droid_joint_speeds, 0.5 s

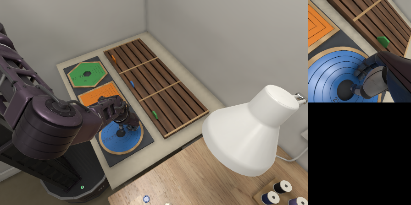R joints 75 95 -126 119 42 -38 63, 249 -385 894, -36 9 -93, 90 -22 -37, 16, tips 12 25 104, 20 53 105, 6 53 105, -8 34 54, -17 32 49. Torso joints 791. Base. Camera 78 -711 1567, 42 40 -82, 68 -73 -1

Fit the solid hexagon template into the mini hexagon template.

[0.05, 0.06, 0.09, 0.03, -0.03, -0.01, -0.02, 0.81, 0.000, 0.000, 0.000, 0.000, 0.000, 0.000, 0.000, 0.000, 0.000, 0.000, 0.000, 0.000, 0.000, 0.002, 0.003, 0.000, 0.000, 0.000, 0.000]
